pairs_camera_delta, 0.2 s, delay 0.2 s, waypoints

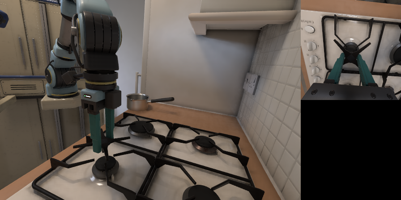R -115 104 347, -6 95 30, 36 -26 90, 36. Camera 298, 7 -95 -29

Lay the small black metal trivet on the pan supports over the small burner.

position x=-2 y=+26 z=+9 grip=-9
